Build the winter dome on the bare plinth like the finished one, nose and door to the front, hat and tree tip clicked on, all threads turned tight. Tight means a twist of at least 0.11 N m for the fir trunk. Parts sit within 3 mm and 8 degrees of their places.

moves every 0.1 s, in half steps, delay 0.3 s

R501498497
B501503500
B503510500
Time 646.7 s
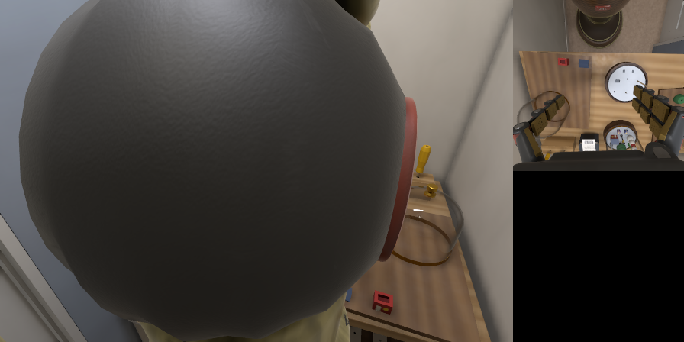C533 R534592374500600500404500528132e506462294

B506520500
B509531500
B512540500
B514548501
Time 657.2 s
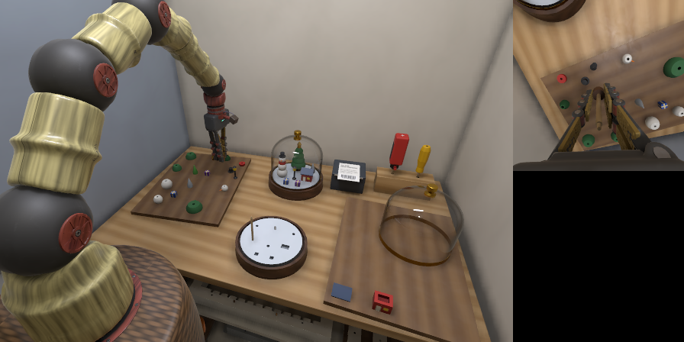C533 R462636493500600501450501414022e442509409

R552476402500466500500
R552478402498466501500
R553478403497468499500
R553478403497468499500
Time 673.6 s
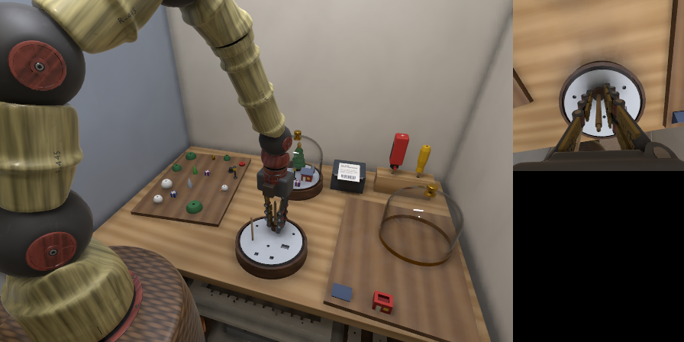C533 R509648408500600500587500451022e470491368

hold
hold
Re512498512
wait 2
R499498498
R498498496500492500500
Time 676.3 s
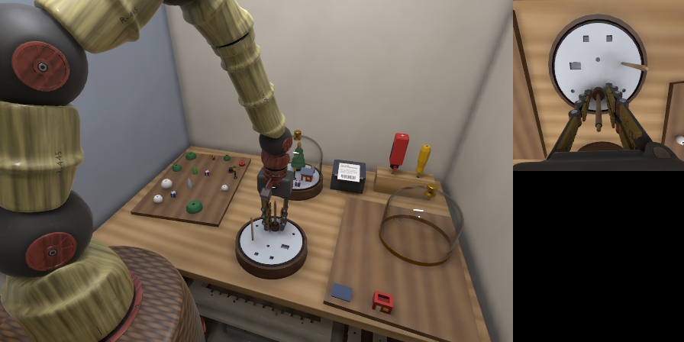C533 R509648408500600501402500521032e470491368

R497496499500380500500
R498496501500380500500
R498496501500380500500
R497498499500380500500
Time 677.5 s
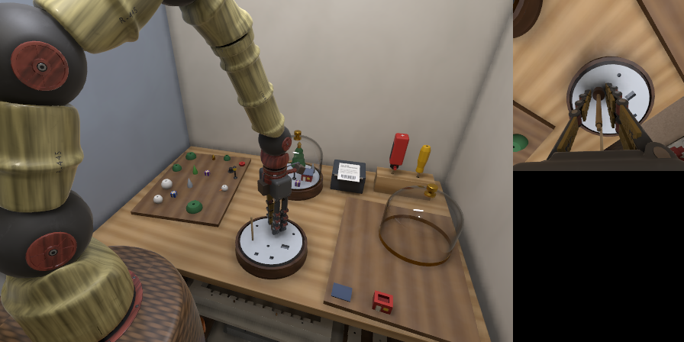C533 R509648408500600500550500413025e470491369

R497496497500550500490
R497498497500594500490
R497498497500616500500
R497498497500618500500
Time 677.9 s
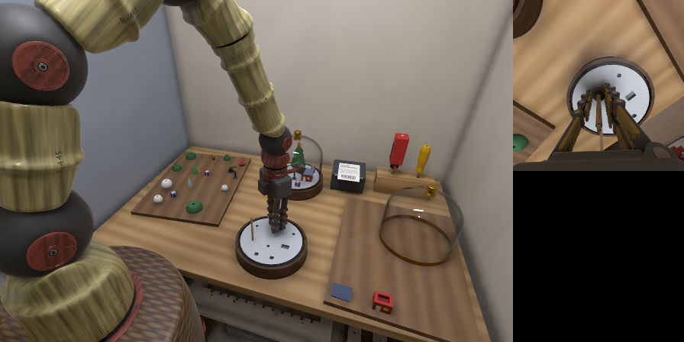C533 R509648408500600500544500410023e470491369

R497498497500620500500
R497498497500620500500
R497498497501620502500
R497498499501620502500
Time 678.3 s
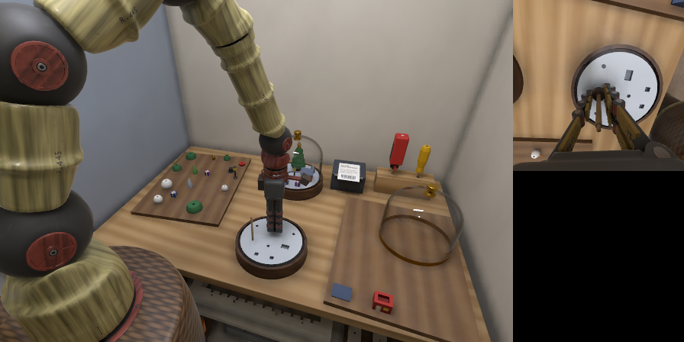C533 R510648408500600501463501407023e470491368

R497498499498620501500
R497498499498620501500
R497498499501620502500
R497498499503620501500
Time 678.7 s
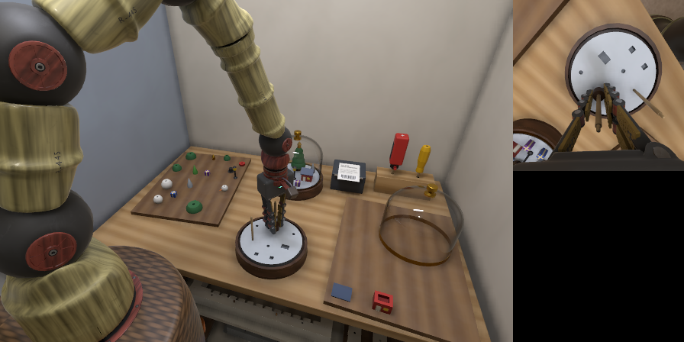C533 R509648408501600501408501460023e470491368

R497498499503620501500
R497498499501620502500
R497498499501620502500
R497498499502620499500
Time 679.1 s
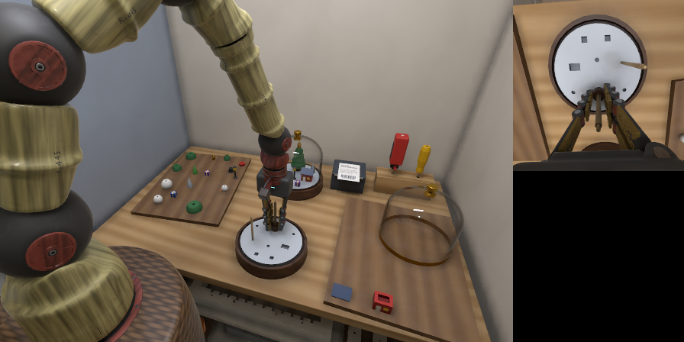C533 R509648408501600500416500555023e470491368

R497498499502620499500
R498498501502620499500
R498498501502620499500
R497498499502620499500
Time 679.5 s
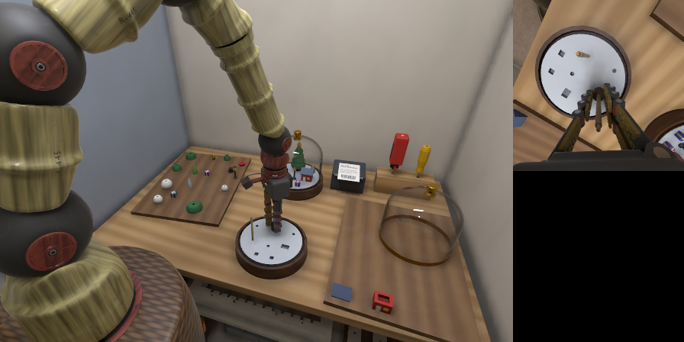C533 R509648408501600500490500599023e470491369

R497498499502620499500
R499498498502620499500
R499498498501620497500
R499498498501620497500
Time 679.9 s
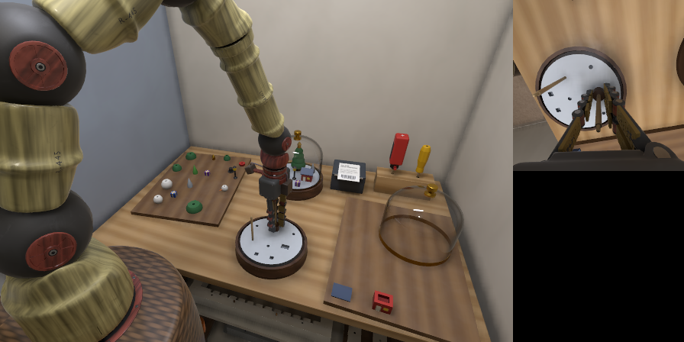C533 R509648408500600500562500578023e470491369

R499498498499620498500
R499498498499612498500
R499498498499570498500
R499498498499526498500
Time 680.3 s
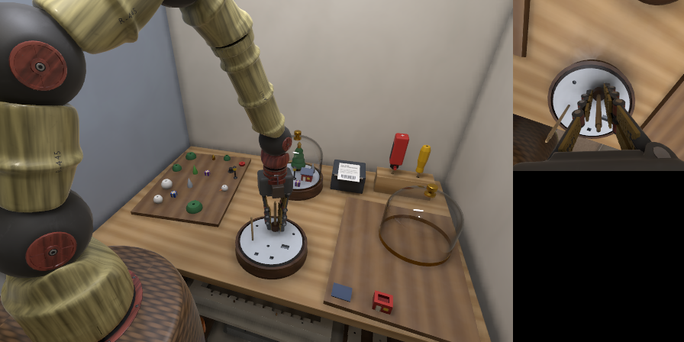C533 R509648408500600500600500490023e470491369

hold
hold
R497498499499500498510
R497498499499500498509
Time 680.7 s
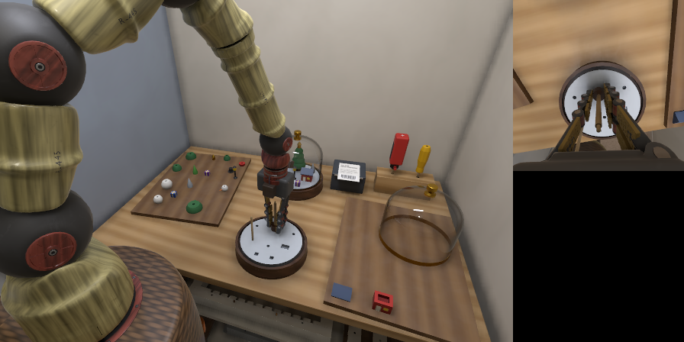C533 R509648408500600500587500450023e470491369

hold
hold
hold
hold
R499496498502492499500
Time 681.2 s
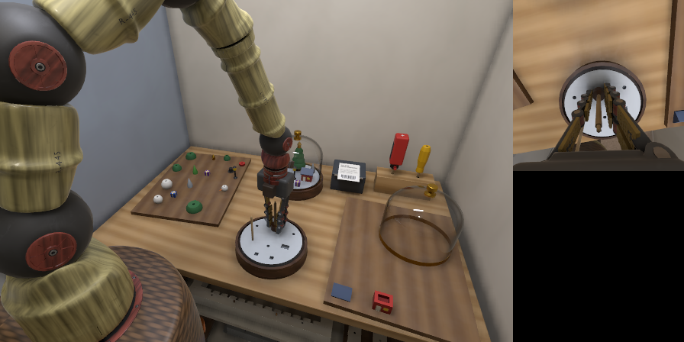C533 R509649408500600500586500450026e470491369

R499496498502450499500
R497496497500406500500
R497496497500386500500
R497496499500382500500
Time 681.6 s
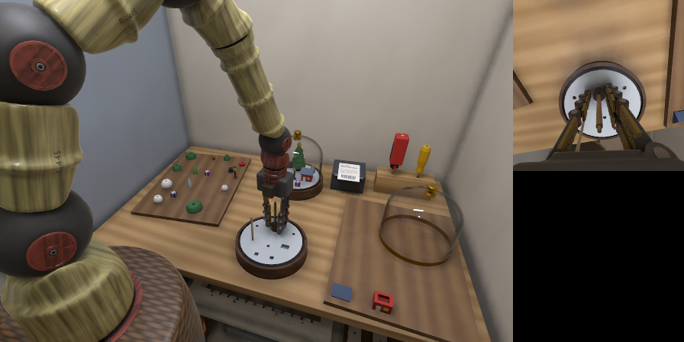C533 R509649408500600500588500452032e470491369

R497496499500380500500
R497496499500380500500
R497498497500380500500
R497498497500380500500
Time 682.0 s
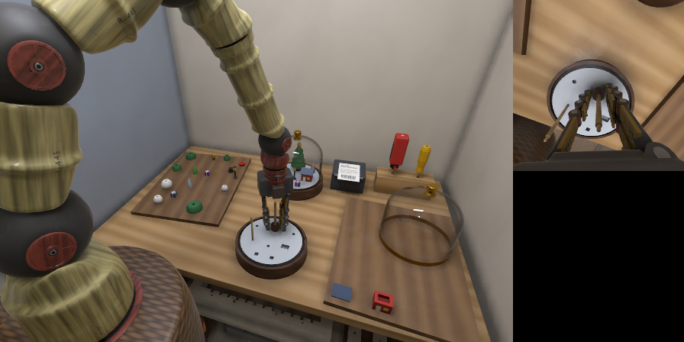C533 R509648408500600500593499536032e470491368

R499496498500380500500
R499496498500380500500
R499496498500380500500
R497498497500380500500
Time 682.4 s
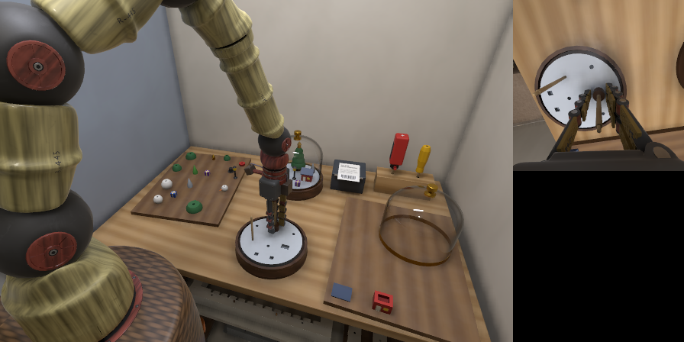C533 R509649408500600500541500591032e470491368

R497496499500382500500
R497496499500382500500
R499496498502380499500
R499498498502380499500
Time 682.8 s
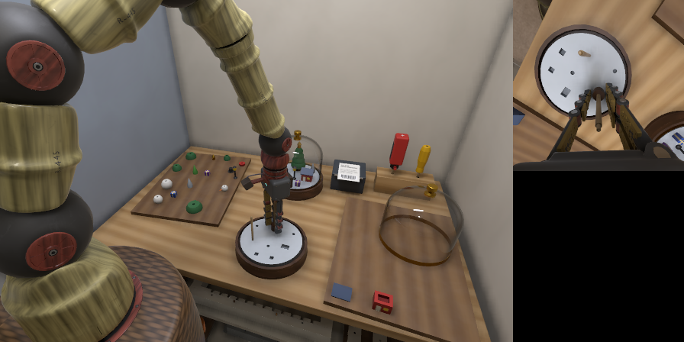C533 R509649408500600500455500589032e470491368

R499498498500380500500
R497496499499380498500
R497496499499380498500
R497496499500380500500
